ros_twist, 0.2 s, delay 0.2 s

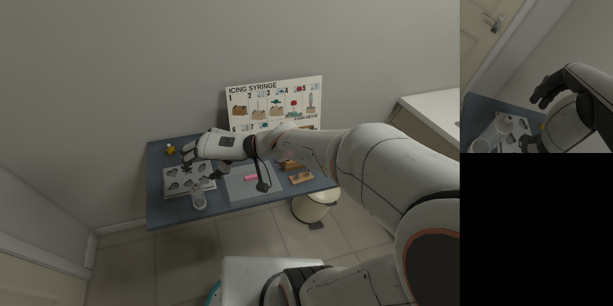R 404 262 179, 14 41 -90, 16 89 43, 65, tips 22 24 177, 34 110 178, 9 110 178, -14 57 93, -31 55 84. Base. Head 2 50. Camera 18 159 719, 65 2 -76, 3 -100 0

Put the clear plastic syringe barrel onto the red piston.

twist: {linear: {x: -0.053, y: 0.031, z: -0.046}, angular: {x: -0.63, y: 0.23, z: 0.00}}
gripper: {position: 0.065}
thumb: {thumb_x: 0.000, thumb_y: 0.000, thumb_z: 0.000}
index: {index_x: 0.000, index_y: 0.000, index_z: 0.000}
middle: {middle_x: 0.000, middle_y: 0.000, middle_z: 0.000}
ring: {ring_x: 0.000, ring_y: 0.000, ring_z: 0.000}
little: {little_x: 0.000, little_y: 0.000, little_z: 0.000}
cmd_vel: {linear: {x: 0.000, y: 0.000}, angular: {z: 0.00}}
head: {pan: 0.00, tilt: 0.00}
